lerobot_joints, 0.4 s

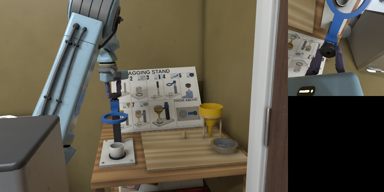R joints 51 27 50 92 -45 84 -56, 532 -139 1061, 1 0 -100, -56 83 0, 34. Torso joints 458. Base. Camera -346 -194 1258, 97 -8 -23, -9 -99 -5
{"j1.pos": 51.3, "j2.pos": 26.6, "j3.pos": 50.2, "j4.pos": 91.8, "j5.pos": -45.3, "j6.pos": 84.1, "j7.pos": -56.0, "grip.pos": 47, "t1.pos": 458.2, "forward.pos": 0.0, "left.pos": 0.0, "turn_left.pos": 0.0}

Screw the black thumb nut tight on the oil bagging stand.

{"j1.pos": 43.0, "j2.pos": 25.8, "j3.pos": 39.5, "j4.pos": 89.2, "j5.pos": -41.7, "j6.pos": 84.2, "j7.pos": -10.4, "grip.pos": 34, "t1.pos": 458.1, "forward.pos": 0.0, "left.pos": 0.0, "turn_left.pos": 0.0}
